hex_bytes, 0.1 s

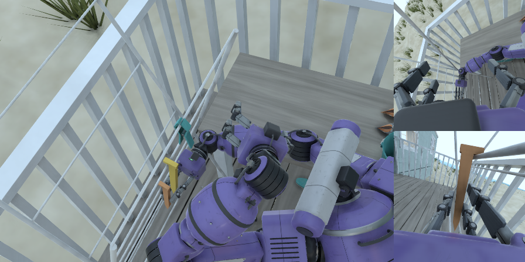R -276 1320 612, -56 -2 -83, -82 -10 56, 27. L 33 903 598, 0 51 86, 87 42 -24, 128. Camera 2054, -11 83 54, 99 14 0

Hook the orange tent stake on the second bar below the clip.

7FB80C8037F48067EAC90800800800800800800000
